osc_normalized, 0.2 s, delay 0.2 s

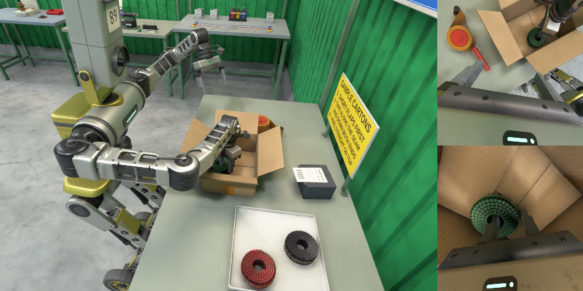R 445 56 46, 0 0 -100, 74 -67 1, 46. L 356 299 273, 34 -28 -90, -65 -76 0, 110. Base. Camera 495 -676 753, -9 77 -63, 99 13 2

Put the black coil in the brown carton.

[0.004, -0.009, 0.283, 0.000, 0.000, 0.000, 0.16, 0.000, 0.000, 0.000, 0.000, 0.000, 0.000, -1.00, 0.000, 0.000, 0.000]
